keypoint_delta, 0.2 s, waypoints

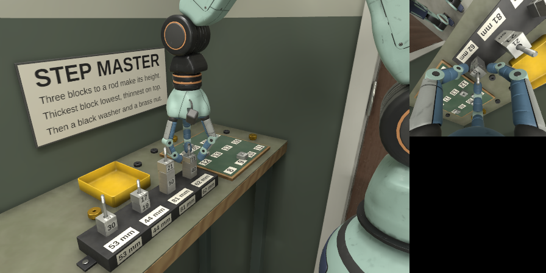R -37 278 578, 0 100 0, -93 0 37, 40, tips 0 -28 146, 24 14 146, -24 14 147. Base. Camera 354, 0 38 92, 100 1 0

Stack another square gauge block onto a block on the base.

R502437501505500499496500502t500499500i500500500m500500500 B500500500
